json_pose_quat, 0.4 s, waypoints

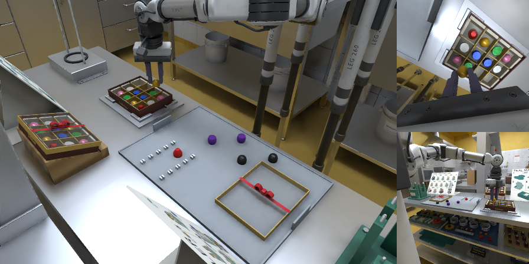R 621 -296 89, 0 1 -100, 66 -75 -1, 24. Camera 1209 397 604, -59 -50 -63, -66 75 1
{"arm": {"position": [0.621, -0.296, 0.089], "rotation": [0.003, -0.936, -0.353, 0.001], "gripper": 0.024}}

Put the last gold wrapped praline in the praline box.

{"arm": {"position": [0.622, -0.351, 0.060], "rotation": [0.000, -0.935, -0.354, 0.000], "gripper": 0.021}}
